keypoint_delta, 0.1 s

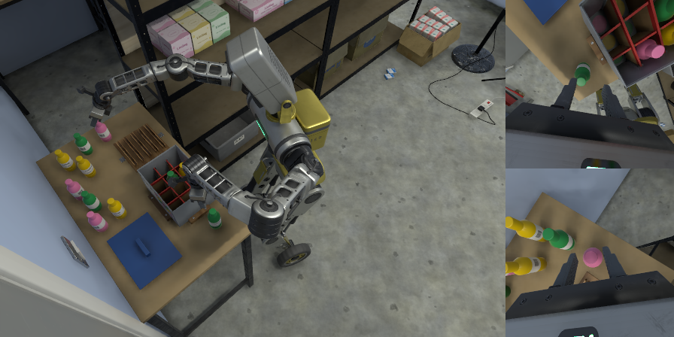R -689 1157 971, -53 85 4, 7 0 100, 47. L -188 1106 564, 0 100 0, 11 0 99, 47. Base. Camera 1295, -1 85 53, 100 2 0

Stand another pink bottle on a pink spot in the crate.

R500514500 L500500500 B500500500
